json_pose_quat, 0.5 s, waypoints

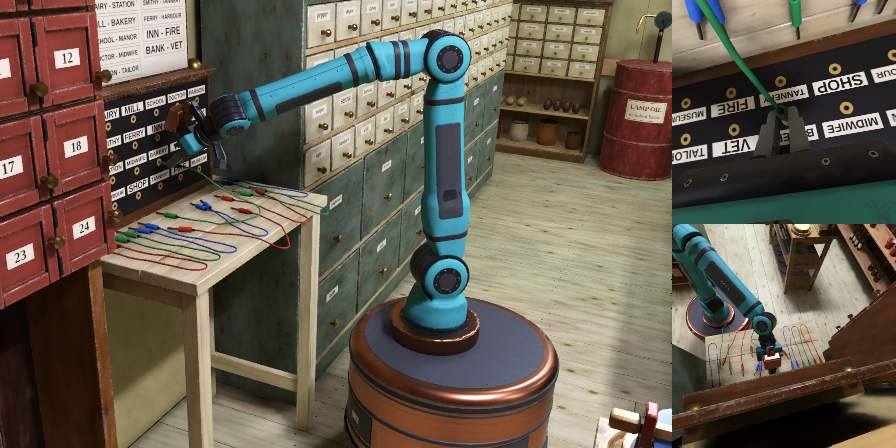R 711 319 141, 77 -2 -64, 2 100 0, 12. Camera -354 1794 678, 35 -86 -36, -92 -39 4
{"arm": {"position": [0.711, 0.319, 0.141], "rotation": [0.424, 0.007, 0.906, -0.006], "gripper": 0.012}}

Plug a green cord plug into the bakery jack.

{"arm": {"position": [0.719, 0.318, 0.141], "rotation": [0.425, 0.007, 0.905, -0.006], "gripper": 0.000}}
